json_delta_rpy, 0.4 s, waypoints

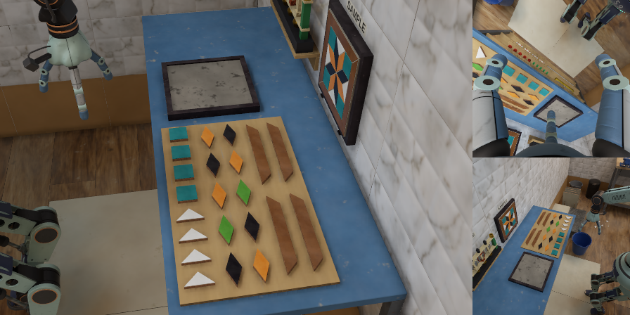R 313 -136 272, 1 0 -100, 0 100 0, 142, tips 0 -82 147, 71 41 147, -71 41 147. Base. Camera 314 -1172 1003, 24 68 -69, 95 -33 1

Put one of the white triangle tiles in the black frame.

{"arm": {"position": {"x": 4.2, "y": -0.4, "z": -1.5}, "rotation": {"roll": 0.0, "pitch": 0.3, "yaw": 0.0}}, "base": {"forward": 91.0, "left": -17.6, "turn_left": -3.4}}
